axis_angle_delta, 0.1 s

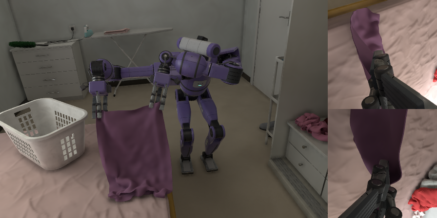R 553 -605 832, 56 -4 -83, 83 0 56, 0. L 549 -318 848, 46 -30 -84, 88 0 48, 0. Camera 1687 -349 1375, -90 5 -43, 9 99 -7

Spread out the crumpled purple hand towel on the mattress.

right position: -3.2 0.0 -3.2; rotation: -0.21 0.95 -0.23 2.3; gripper: 0.1
left position: -3.3 0.0 -3.1; rotation: -0.12 0.99 0.01 4.0
